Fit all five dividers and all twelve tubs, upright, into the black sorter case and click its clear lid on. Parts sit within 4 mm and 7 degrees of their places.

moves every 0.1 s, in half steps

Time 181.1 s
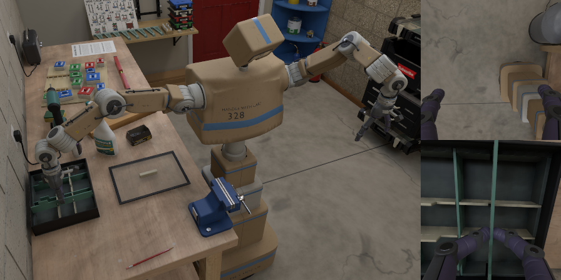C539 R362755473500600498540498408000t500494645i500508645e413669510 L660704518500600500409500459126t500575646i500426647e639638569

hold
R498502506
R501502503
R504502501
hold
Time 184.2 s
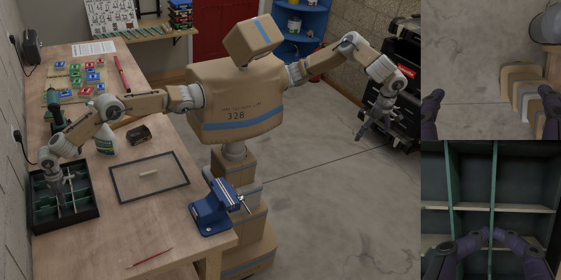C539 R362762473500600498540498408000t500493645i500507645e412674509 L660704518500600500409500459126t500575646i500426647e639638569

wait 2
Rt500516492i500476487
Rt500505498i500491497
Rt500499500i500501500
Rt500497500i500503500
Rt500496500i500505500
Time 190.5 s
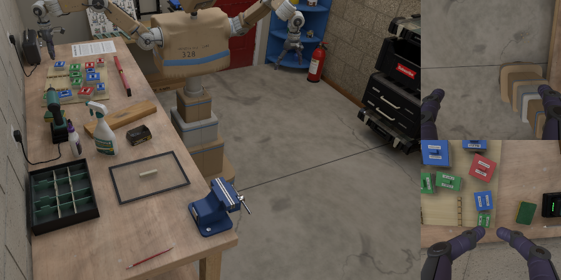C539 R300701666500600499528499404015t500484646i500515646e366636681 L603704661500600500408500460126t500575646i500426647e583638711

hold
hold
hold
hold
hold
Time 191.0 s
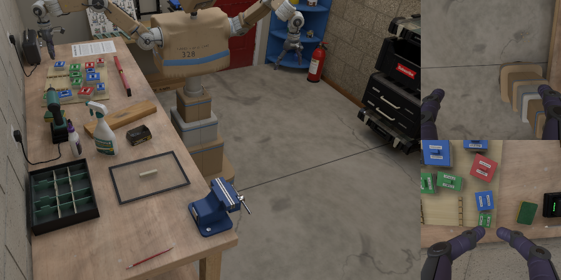C539 R300701666500600499528499404015t500484646i500515646e365636682 L603705661500600500408500461126t500575646i500426647e582638712

hold
hold
hold
R493508502
R482520502500502500500
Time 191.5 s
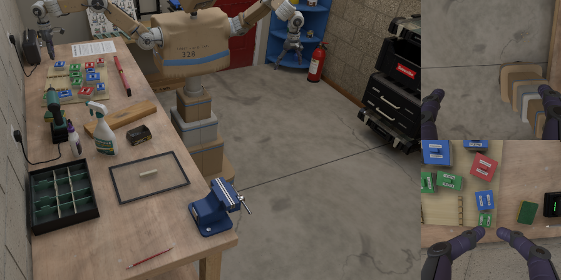C539 R299703666500600499528499404015t500484646i500515646e365636682 L603705661500600500408500461126t500575646i500426647e582638712

R467538503500504500500
R454552502500506500500
R441570499500508500500
R432580499502510501500
R439584499502508501500
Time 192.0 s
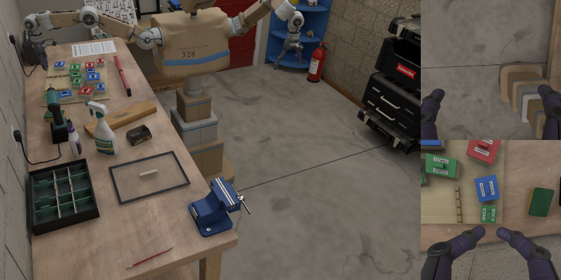C539 R285719665501600500521499402015t500484646i500515646e352654679 L602704661500600500408500461126t500575646i500426647e582638712

R451584501501506503500
R472590500
R489594500
R499590504
R501580503
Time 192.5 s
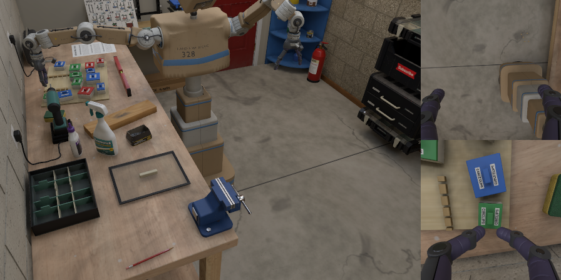C539 R280743665501600500519500402015t500484646i500515646e345674677 L603705661500600500408500461126t500575646i500426647e583638712

R501560503
R501540503
R501518504
R501504503
hold
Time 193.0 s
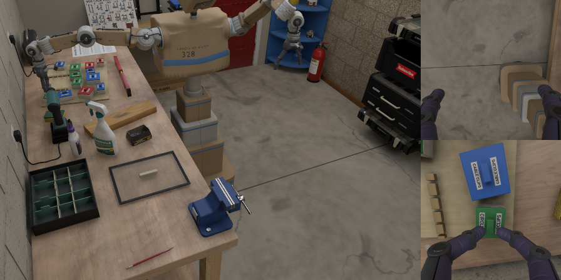C539 R280751665500600500519500402015t500484646i500515646e345678677 L603704661500600500408500461126t500575646i500426647e583638712

hold
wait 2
R501498504
hold
hold
R503496503
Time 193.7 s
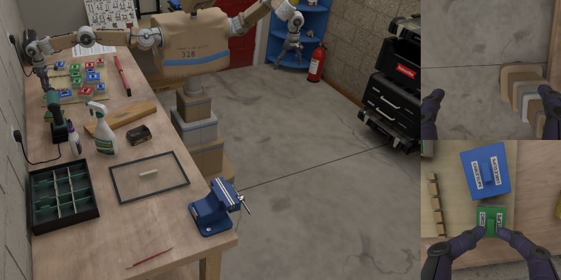C539 R279751665500600500519500402015t500484646i500515646e345679677 L603704661500600500408500461126t500575646i500426647e583638712

hold
hold
R501506504500502500500t500496500i500504500
R501514504
R501520503
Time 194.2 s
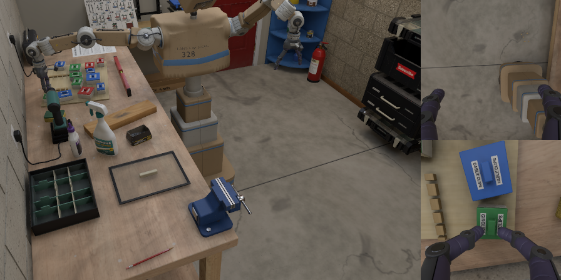C539 R279753665500600500519500402020t500481646i500518646e344680677 L603704661500600500408500461126t500575646i500426647e583638712

R502520501
R501516503
R501510503
hold
hold
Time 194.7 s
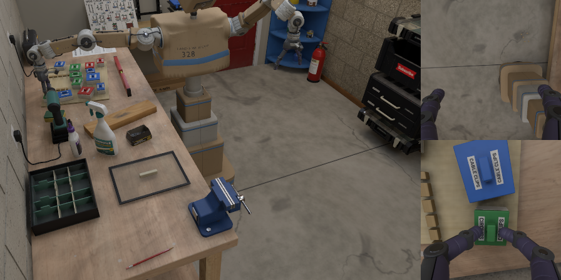C539 R279757665500600500519500402023t500480646i500519646e344683677 L603704661500600500408500461126t500575646i500426647e583638712

hold
R503498503t500506500i500496500
hold
Rt500506500i500496500
Rt500506500i500495500
Rt500505500
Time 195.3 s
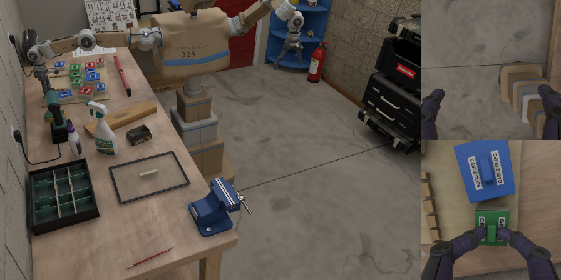C539 R279757665500600500519500402011t500487646i500515646e344683677 L603704661500600500408500461126t500575646i500426647e583638712

Rt500503500i500495500
Rt500505497i500493497
Rt500514493i500480490
Rt500522488i500470482
Rt500523487i500469481
R503488503i500469482
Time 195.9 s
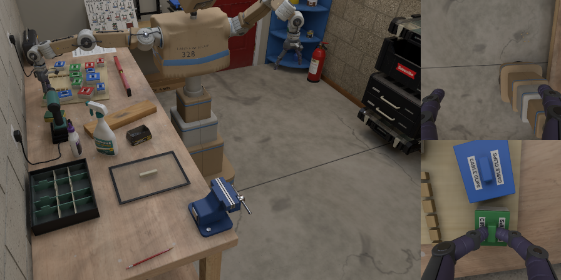C539 R279757665500600500519500402006t500490645i500512646e344683677 L603704661500600500408500461126t500575646i500426647e583638712

R501472503t500522488
R501450503
R503426503
R503404503
R503384503
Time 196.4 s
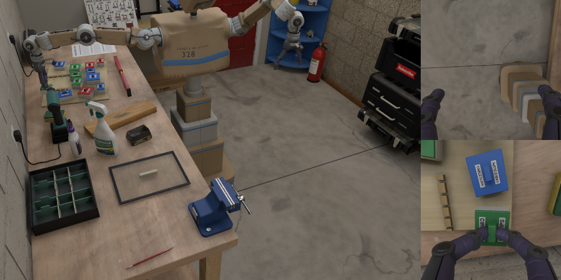C539 R279740665500600501519501402005t500490645i500512646e345676677 L603704661500600500408500461126t500575646i500426647e583638712

R508382501498496499500
R513392498498488499500e510454502
R529404491499472497500e522428504
R546406480499452497500e540400500
R565404468498432499500e555386497
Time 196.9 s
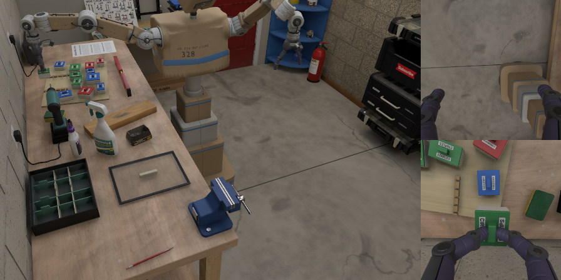C539 R285715662500600500542500409005t500490645i500512646e350659677 L603704661500600500408500461126t500575646i500426647e583638712

R571402462498424499500e562398495
R571404462498424499500e559418496
R563412468498432499500e548438496
R549434477499446497500e534462500
R535448485499460497500
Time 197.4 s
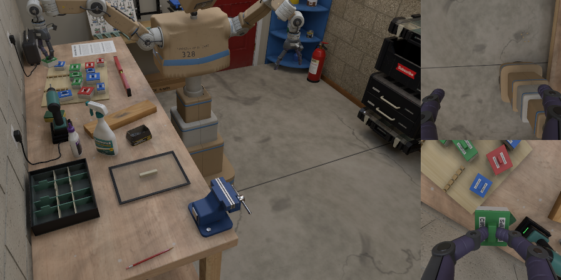C539 R301694653499600500585501447005t500490645i500512646e364639676 L603704661500600500408500461126t500575646i500426647e583638712

R522468493499476497500
R511484500498488499500
hold
hold
hold
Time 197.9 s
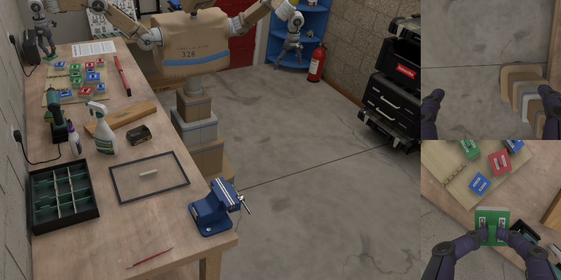C539 R302692652500600500589500454005t500490645i500512646e366636677 L603704661500600500408500461126t500575646i500426647e583638712

B501500500
B504500500
B509500500
B514500500
B518500500
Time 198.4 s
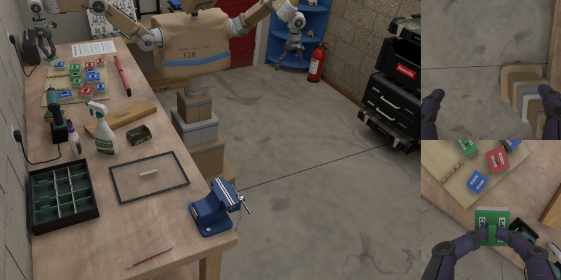C539 R304692648500600500589500454005t500490645i500512646e367636673 L604704657500600500408500461126t500575646i500426647e584638709

B523500500
B528500499
B532500499
B535500500
B540500500
